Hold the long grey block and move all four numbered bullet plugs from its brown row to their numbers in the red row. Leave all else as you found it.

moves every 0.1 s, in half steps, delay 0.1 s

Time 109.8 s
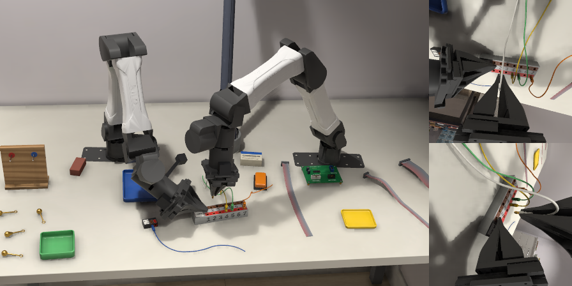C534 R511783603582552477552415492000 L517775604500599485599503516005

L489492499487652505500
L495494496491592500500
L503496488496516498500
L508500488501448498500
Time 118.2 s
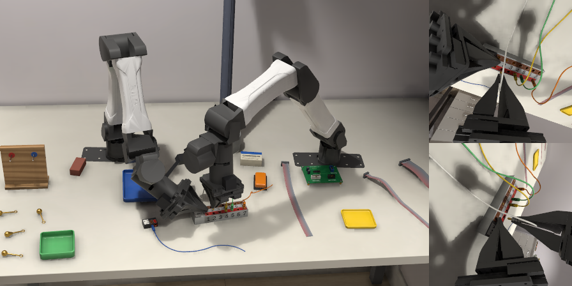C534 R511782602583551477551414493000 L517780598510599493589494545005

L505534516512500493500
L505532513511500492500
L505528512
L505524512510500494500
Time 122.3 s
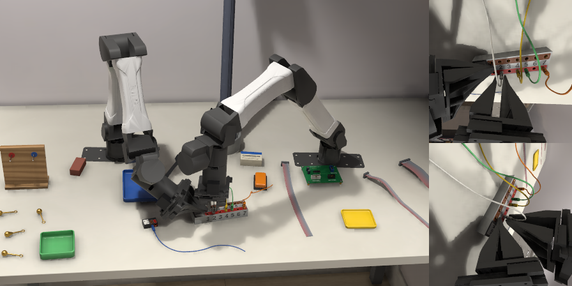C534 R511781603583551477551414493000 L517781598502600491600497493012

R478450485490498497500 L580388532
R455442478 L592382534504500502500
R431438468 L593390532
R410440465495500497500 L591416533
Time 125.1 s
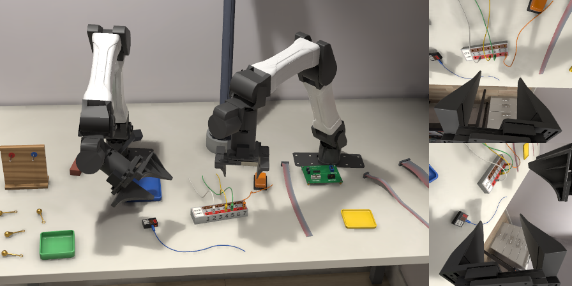C534 R482760593581553476553415492075 L533760603503600492600496493075

hold
hold
hold
hold
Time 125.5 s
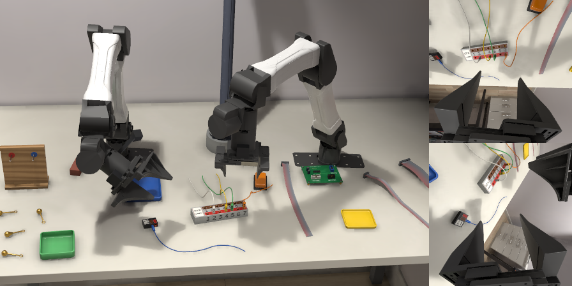C534 R482760593581553476553415492075 L533760603503600492600496493075

hold
hold
hold
hold
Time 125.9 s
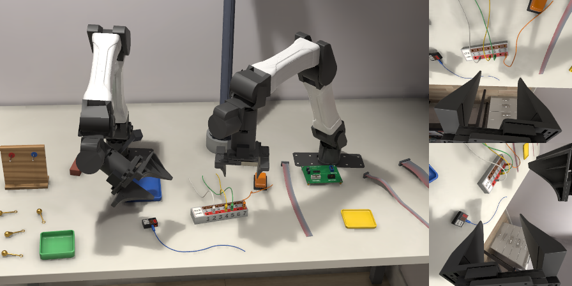C534 R482760593581553476553415492075 L533760603503600492600496493075

done
